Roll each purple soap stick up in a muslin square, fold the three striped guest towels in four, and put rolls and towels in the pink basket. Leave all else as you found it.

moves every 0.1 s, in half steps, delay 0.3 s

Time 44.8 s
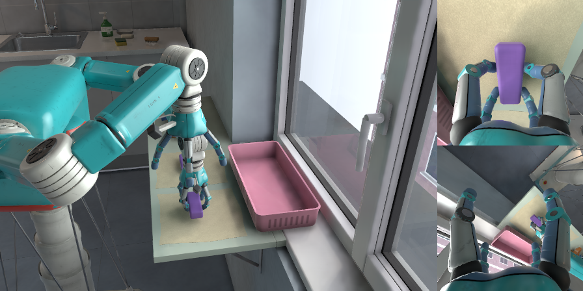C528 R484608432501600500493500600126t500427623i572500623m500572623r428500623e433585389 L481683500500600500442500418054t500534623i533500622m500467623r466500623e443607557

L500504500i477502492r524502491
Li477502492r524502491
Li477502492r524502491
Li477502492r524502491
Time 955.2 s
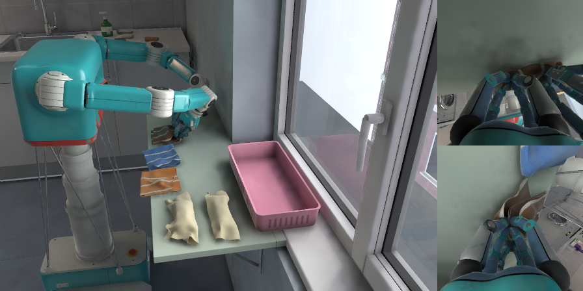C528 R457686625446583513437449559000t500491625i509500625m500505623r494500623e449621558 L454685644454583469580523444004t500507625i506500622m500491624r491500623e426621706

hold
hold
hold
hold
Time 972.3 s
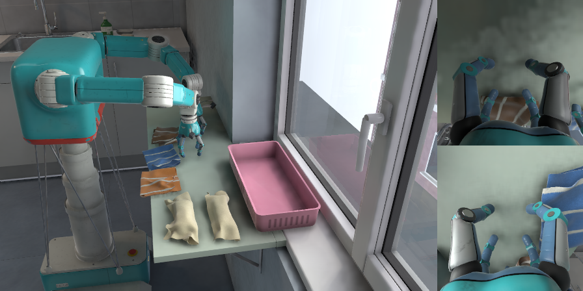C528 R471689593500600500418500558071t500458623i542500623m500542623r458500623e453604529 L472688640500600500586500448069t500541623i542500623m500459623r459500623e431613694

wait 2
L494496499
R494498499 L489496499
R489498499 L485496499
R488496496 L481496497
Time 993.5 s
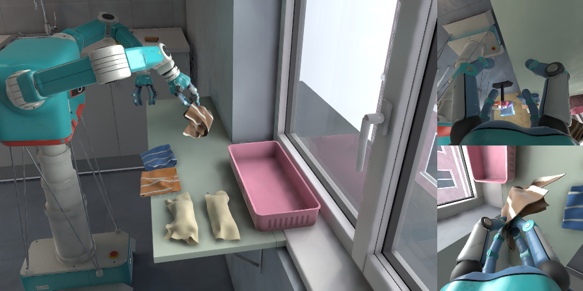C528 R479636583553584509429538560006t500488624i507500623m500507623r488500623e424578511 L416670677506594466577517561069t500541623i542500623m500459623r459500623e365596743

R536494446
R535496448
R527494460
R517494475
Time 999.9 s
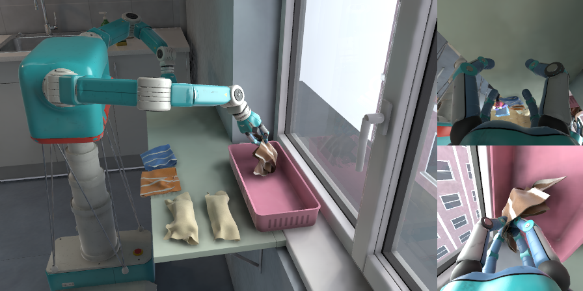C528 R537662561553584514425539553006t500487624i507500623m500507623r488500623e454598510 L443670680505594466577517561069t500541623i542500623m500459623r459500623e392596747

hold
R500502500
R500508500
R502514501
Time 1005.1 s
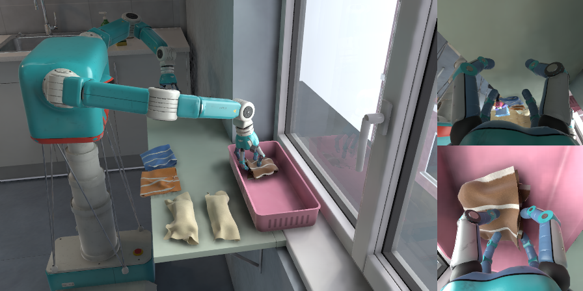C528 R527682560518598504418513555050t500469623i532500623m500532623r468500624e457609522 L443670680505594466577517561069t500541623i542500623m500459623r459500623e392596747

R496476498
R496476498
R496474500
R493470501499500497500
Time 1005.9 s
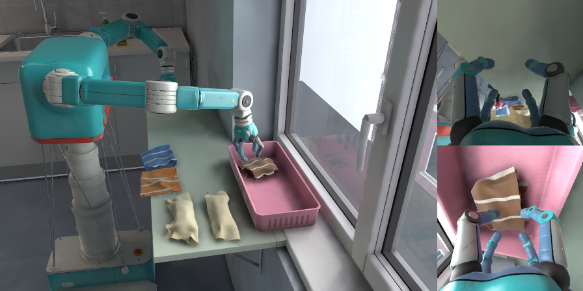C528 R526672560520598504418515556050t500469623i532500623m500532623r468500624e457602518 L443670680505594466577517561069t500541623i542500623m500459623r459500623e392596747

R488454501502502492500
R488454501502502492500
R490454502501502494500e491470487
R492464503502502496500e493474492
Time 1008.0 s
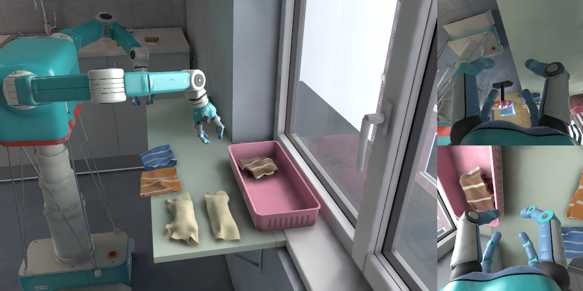C528 R493654556531595506422522558050t500469623i532500623m500532623r468500624e424590506 L413670676506594466577517561069t500541623i542500623m500459623r459500623e363596743

R497496501
hold
hold
hold
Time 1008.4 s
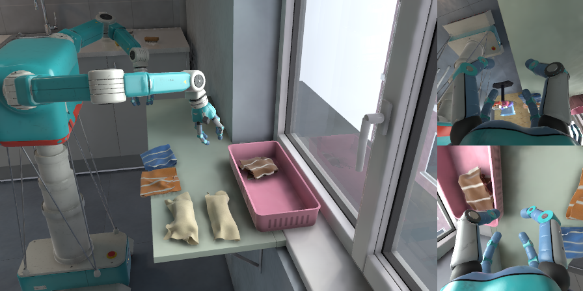C528 R493654556530595505422522558050t500469623i532500623m500532623r468500624e424590506 L413670676506594466577517561069t500541623i542500623m500459623r459500623e362596743

R492502512t500494500i505500500m500505500r495500499
R485510526t500486500i514500500m500513500r487500499
R477516538499500502500t500483501i517500500m500517500r483500500
R471520544t500487500m500513500
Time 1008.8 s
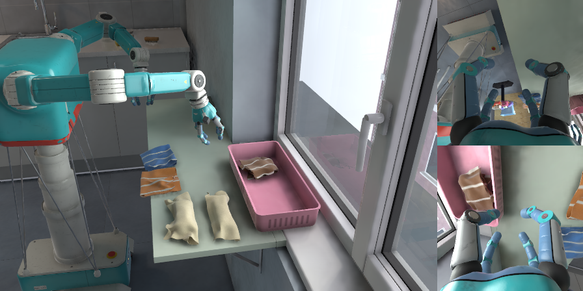C528 R494654557530595505422522558050t500469623i532500623m500532623r468500624e424591507 L413670676506594466577517561069t500541623i542500623m500459623r459500623e363596743

R471522548499500502500r492500500
R471522550
R471520548499500502500i501500500
R471520548
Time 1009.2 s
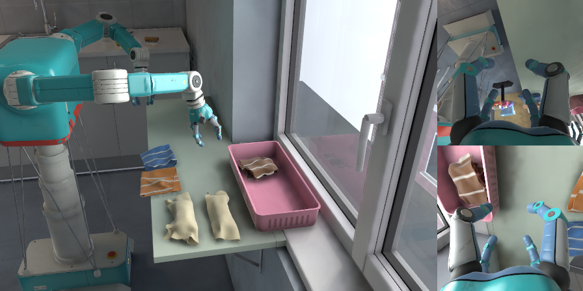C528 R489659566529595505422521558082t500452623i547500623m500547623r453500624e426592511 L414670676506594466577517561069t500541623i542500623m500459623r459500623e363596743

R471522550499500502500e508506533
R471522550e507502535
R471520548501500503500
R472520547
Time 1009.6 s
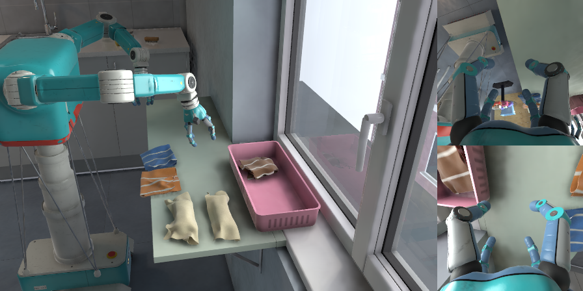C528 R483664575528596505421520558084t500451623i549500623m500549623r451500623e427594516 L414670676506594466577517561069t500541623i542500623m500459623r459500623e363596743

R477518538499500502500
R483510525
R492502512
R496498503
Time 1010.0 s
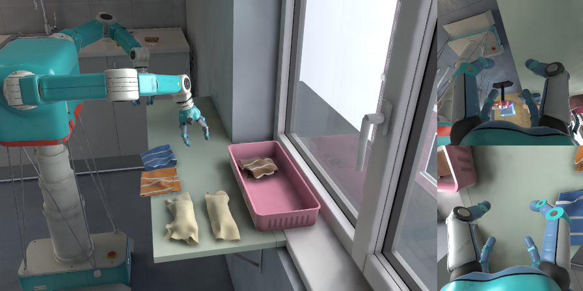C528 R477670588526596505421519558084t500451623i549500623m500549623r451500623e429596525 L414670676506594466577517561069t500541623i542500623m500459623r459500623e363596743

hold
hold
hold
hold
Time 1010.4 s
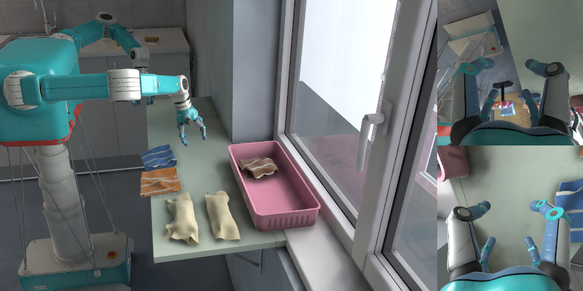C528 R475671590526596504421519558084t500451623i549500623m500549623r451500623e430597526 L414670676506594466577517561069t500541623i542500623m500459623r459500623e363596743

R498498499
hold
hold
hold
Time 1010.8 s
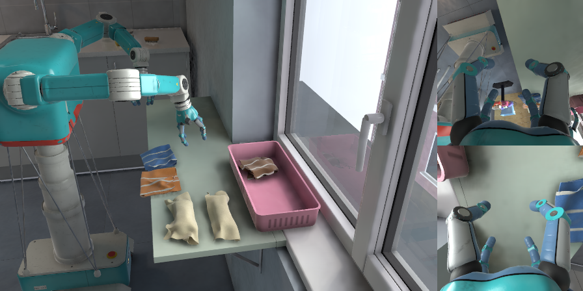C528 R475671590526596504421519558084t500451623i549500623m500549623r451500623e430597526 L414670676506594466577517561069t500541623i542500623m500459623r459500623e363596743

R489500499498500508500
R481504497498500517500
R474510498496500525500
R468514497494500530500
R465516498493500532500
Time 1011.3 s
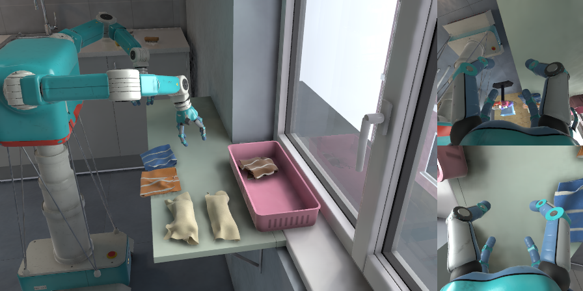C528 R474671590524597504420517558084t500451623i549500623m500549623r451500623e430597526 L414670676506594466577517561069t500541623i542500623m500459623r459500623e363596743

R468514497495500533500
R468514497495500533500
R466516496495500533500
R465516498495500533500
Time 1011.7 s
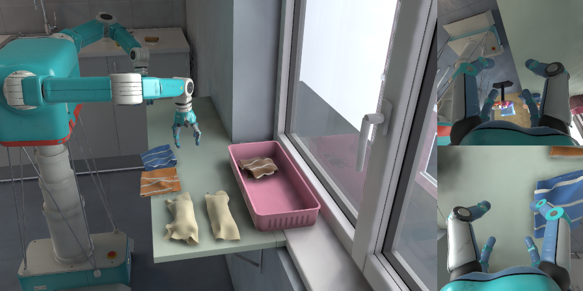C528 R467675589499600499418499558084t500451623i549500623m500549623r451500623e430602531 L414670676506594466577517561069t500541623i542500623m500459623r459500623e363596743

R468514497494500530500
R474516498496500521500e499516520
R479518498499500511500
R481518497
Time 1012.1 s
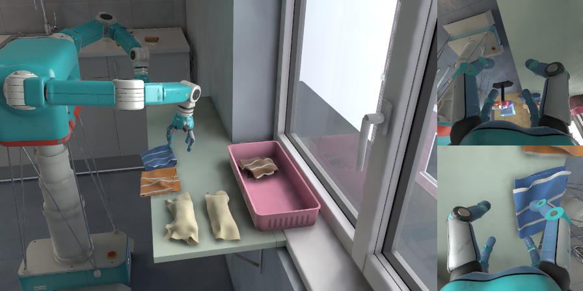C528 R459679588474596496421481558084t500451623i549500623m500549623r451500623e430609536 L414670676506594466577517561069t500541623i542500623m500459623r459500623e363596743

R484518496
R487514496
R486508497
R486502497
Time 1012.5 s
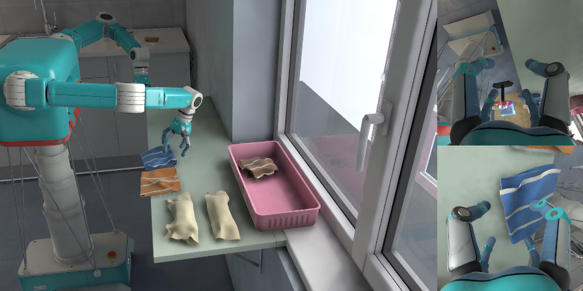C528 R454684588466594495423476558084t500451623i549500623m500549623r451500623e430611536 L414670676505594466577517561069t500541623i542500623m500459623r459500623e363596743

R486498497
R486496497
R484496496
R486498497
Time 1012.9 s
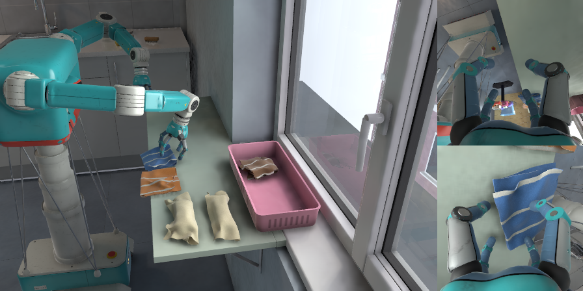C528 R452686587467594495422476558084t500451623i549500623m500549623r451500623e430611534 L414670676506594466577517561069t500541623i542500623m500459623r459500623e363596743

R486498497
R486496497
R486496497
R485498499
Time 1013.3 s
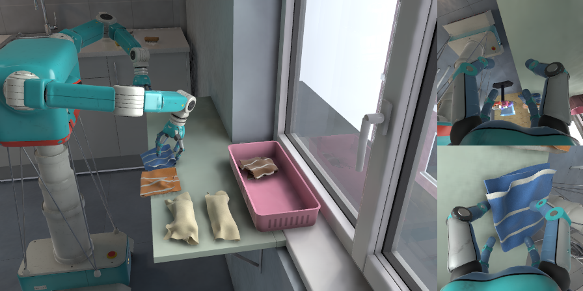C528 R449686587467594495422476558084t500451623i549500623m500549623r451500623e430611531 L414670676506594466577517561069t500541623i542500623m500459623r459500623e363596743

R486498497
R488498496
R492496498
R496496500
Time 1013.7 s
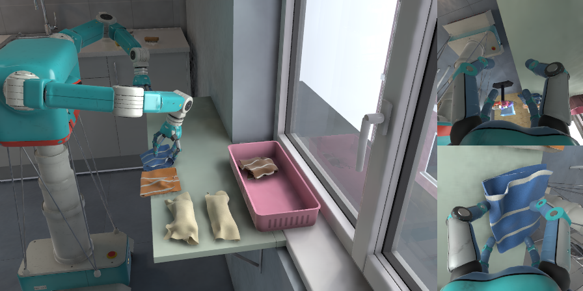C528 R446686586467594495423476558084t500451623i549500623m500549623r451500623e430611529 L414670676505594466577517561069t500541623i542500623m500459623r459500623e363596743

hold
hold
hold
hold
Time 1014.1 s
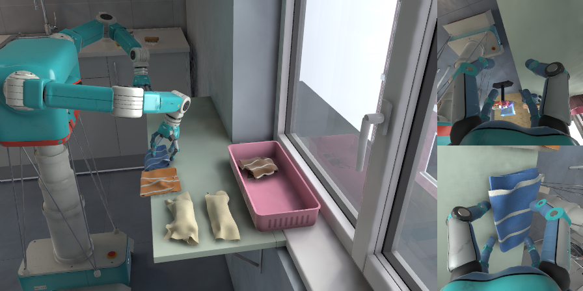C528 R444686586467594495423476558084t500451623i549500623m500549623r451500623e430610529 L414670676506594466577517561069t500541623i542500623m500459623r459500623e363596743

hold
R498498499
hold
hold
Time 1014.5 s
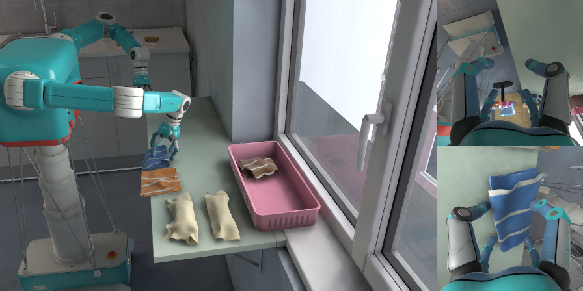C528 R444686586466594495423476558084t500451623i549500623m500549623r451500623e430610529 L414670676506594466577517561069t500541623i542500623m500459623r459500623e363596743

hold
hold
hold
hold
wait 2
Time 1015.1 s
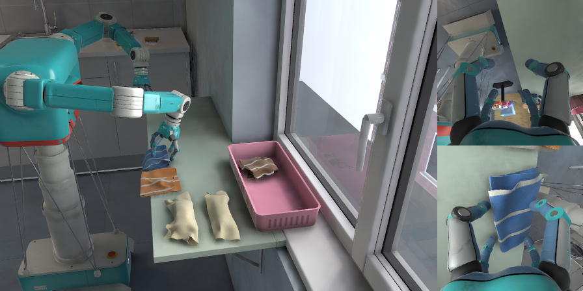C528 R444686586466594495423476558084t500451623i549500623m500549623r451500623e430610529 L414670676506594466577517561069t500541623i542500623m500459623r459500623e363596743

R500490500t500496500i504500500m500505500r496500500
R504482502t500488500i512500500m500513500r488500500
R504476502i512500500r488500500
R504472500499500497500
R498472499501500489500
R489476499504500479500e498462477
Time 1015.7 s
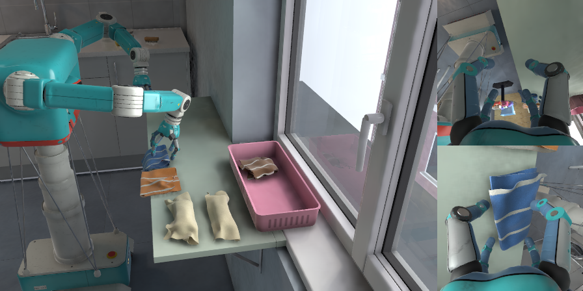C528 R445683586467594495423476558098t500444623i555500624m500556623r444500624e430609529 L414670676506594466577517561069t500541623i542500623m500459623r459500623e363596743

R484480496504500473500e497462470
R482482496504500469500e495466469
R479488494504500469500e494470468
R478486496506500470500
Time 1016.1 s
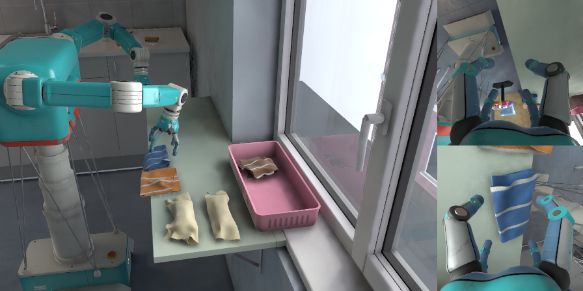C528 R445678586477597496420484558109t500439623i561500623m500561623r439500623e430602524 L414670676506594466577517561069t500541623i542500623m500459623r459500623e363596743

R475492496505500471500
R475494496504500469500
R471502495504500469500
R470506494506500470500
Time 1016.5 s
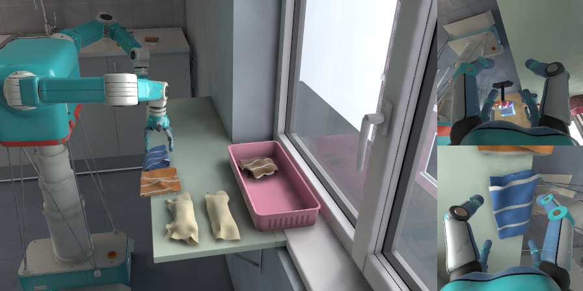C528 R441676585501600500418501558109t500439623i561500623m500561623r439500623e428596518 L413670676505594466577517561069t500541623i542500623m500459623r459500623e363597743

R470510494506500470500
R468512493504500469500
R467512495504500469500
R467514495505500467500
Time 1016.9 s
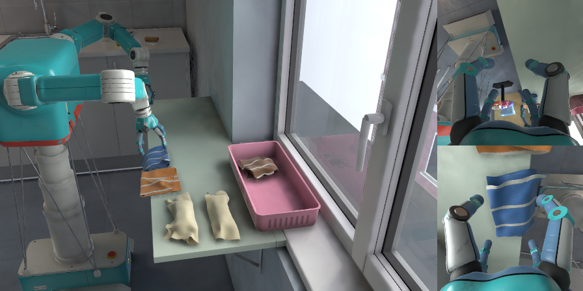C528 R436677585522598504420516558109t500439623i561500623m500561623r439500623e428595517 L414670676506594466577517561069t500541623i542500623m500459623r459500623e363597743

R467516495505500467500
R467516495506500470500
R467514495506500470500
R469514496504500469500
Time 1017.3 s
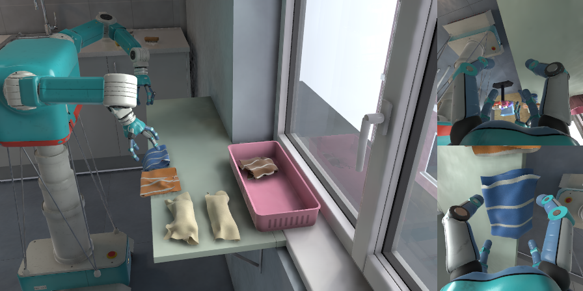C528 R428680583547588508427534559109t500439623i561500623m500561623r439500623e429602521 L414670676506594466577517561069t500541623i542500623m500459623r459500623e363597743

R475510496504500475500
R483506498504500484500
R490502497502500492500
hold
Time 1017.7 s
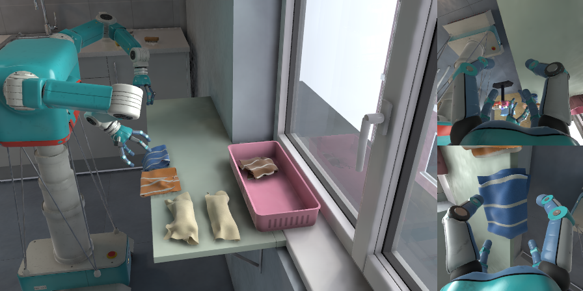C528 R422684582566575511436547561109t500439623i561500623m500561623r439500623e430613528 L413670676506594466577517561069t500541623i542500623m500459623r459500623e363597743

hold
hold
Re496512491
R499498502e487544467
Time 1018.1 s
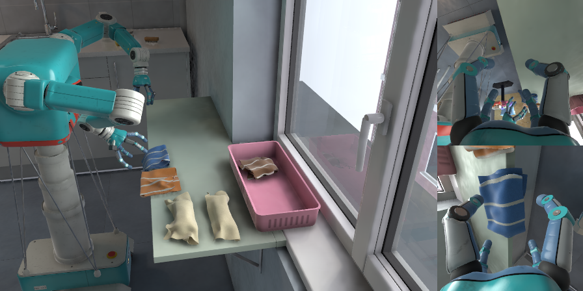C528 R421685582570571512439550561109t500439623i561500623m500561623r439500623e429615529 L414670676506594466577517561069t500541623i542500623m500459623r459500623e363597743

Re480568450
Re473576446
Re467576450
R497498501e463574457
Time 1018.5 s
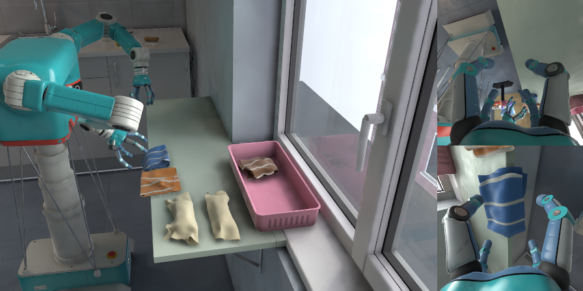C528 R421685582569571511439550562109t500439623i561500623m500561623r439500623e427624523 L413670676505594466577517561069t500541623i542500623m500459623r459500623e363596743

R497498501501498498500e456574462
Re451574464
Re447572471
R497498501e445570477
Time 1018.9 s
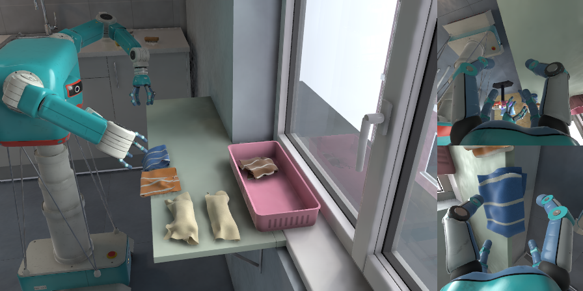C528 R421685582570571512439550561109t500439623i561500623m500561623r439500623e419640513 L414670676506594466577517561069t500541623i542500623m500459623r459500623e363596743

Re439568483
Re436566488
Re432564493
R499496502e429562498
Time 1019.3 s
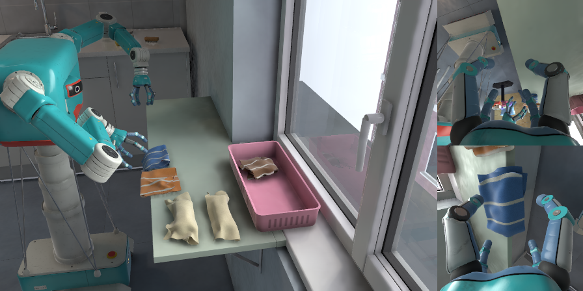C528 R421685582570571512439550561109t500439623i561500623m500561623r439500623e406655508 L414670676506594466577517561069t500541623i542500623m500459623r459500623e363596743

Re424558505
Re421556510
Re419552515
Re416548521
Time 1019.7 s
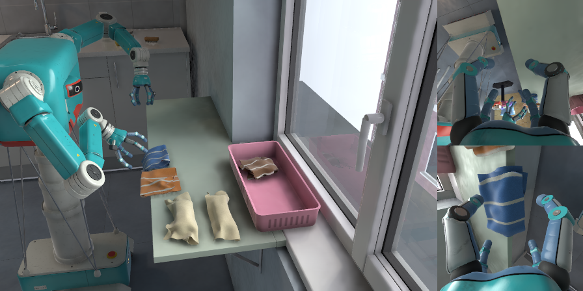C528 R421684582570571512439550561109t500439623i561500623m500561623r439500623e391669508 L413670676506594466577517561069t500541623i542500623m500459623r459500623e363596743

R499498502503500499500e415542527
Re413538535
R497498501501500498500e418530535
R498502499501500494500e445514513
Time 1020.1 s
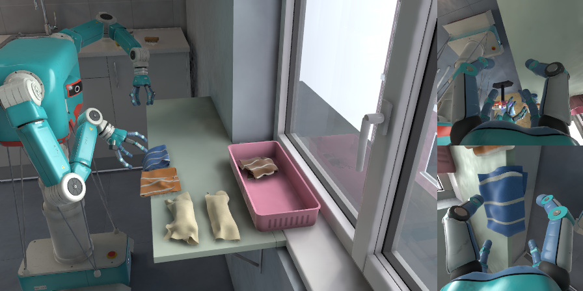C528 R421685582570571512439550562109t500439623i561500623m500561623r439500623e373680513 L413670676505594466577517561069t500541623i542500623m500459623r459500623e363596743

R498506499502500487500e470502488
R496512498502500483500
R496514498504500479500
R495516497504500478500
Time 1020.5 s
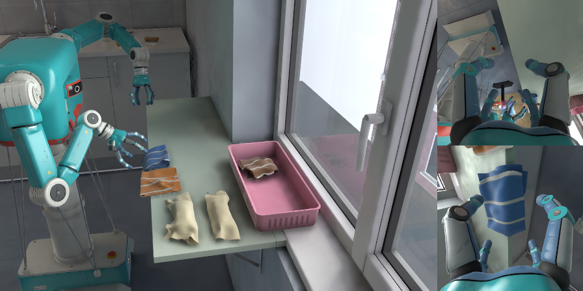C528 R421686582573568512441552562109t500439623i561500623m500561623r439500623e360684516 L413670676506594466577517561069t500541623i542500623m500459623r459500623e363596743

R495518497504500478500
R496518498504500479500
R496516498504500479500
R497516496504500478500
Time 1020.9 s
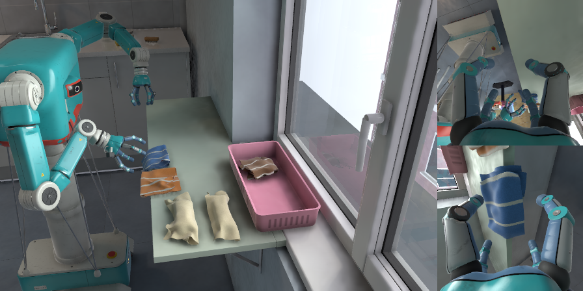C528 R420689582583554514450560563109t500439623i561500623m500561623r439500623e354682509 L413670676506594466577517561069t500541623i542500623m500459623r459500623e363596743

R499514497504500478500
R501512498504500482500
R506510501502500487500
R513506502501500494500
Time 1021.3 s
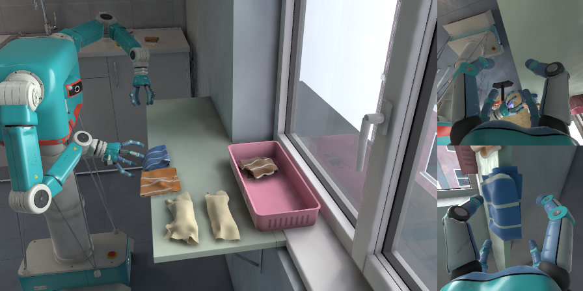C528 R420693581591540515461565565109t500439623i561500623m500561623r439500623e350681505 L413670676506594466577517561069t500541623i542500623m500459623r459500623e363596743

R516500504
R519498503
R521498504
R521498504
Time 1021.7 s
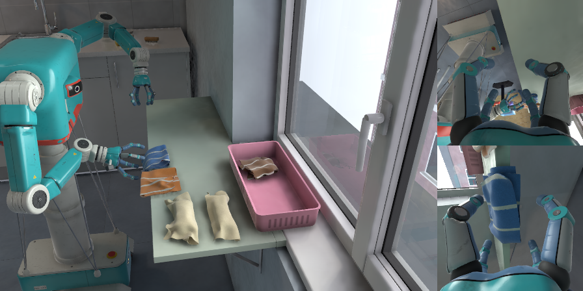C528 R422695582593534516464567566109t500439623i561500623m500561623r439500623e351681504 L413670676506594466577517561069t500541623i542500623m500459623r459500623e363596743

R521498504
R521498504
R519498503
R514498503
